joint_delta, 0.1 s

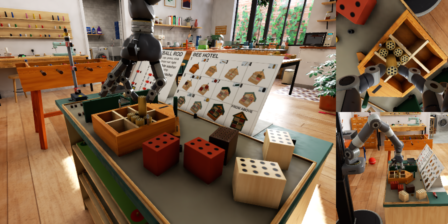R joints 30 38 48 118 -51 49 -95, 514 99 156, -3 5 -100, -56 83 6, 22, tips 0 -24 176, 30 112 167, 0 21 178, -30 113 166. Torso joints 767. Camera 186 -328 309, 67 65 -36, 69 -72 0

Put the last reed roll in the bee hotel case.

R487514484499489484516485t500503499i500498501m500494498r500498501
